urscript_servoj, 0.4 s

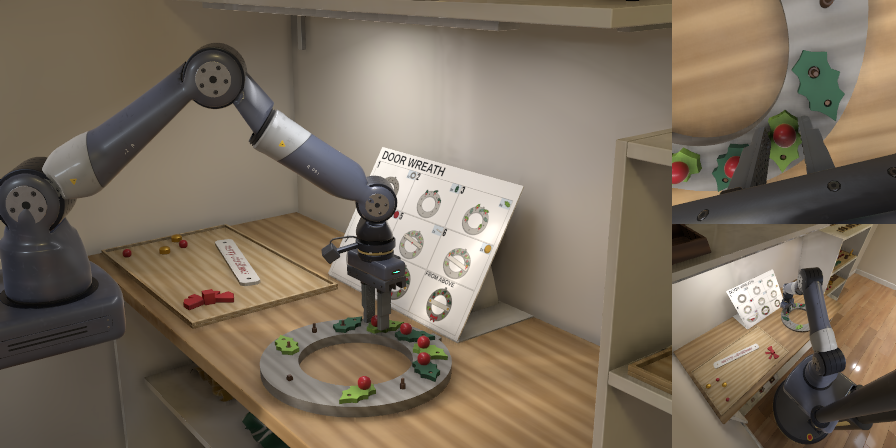R joints 30 63 62 0 55 -32, 552 -286 841, 0 0 -100, -4 100 0, 30. Torso joints 538. Base. Camera -244 -1414 1460, 51 80 -30, 84 -54 -3
servoj([0.5264, 1.1038, 1.0817, -0.0014, 0.9574, -0.5634])
rq_move(185)
set_torso([0.538])
set_base([0.000, 0.000, 0.0000])

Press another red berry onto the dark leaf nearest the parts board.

servoj([0.5168, 1.0464, 1.1063, -0.0014, 0.9904, -0.5539])
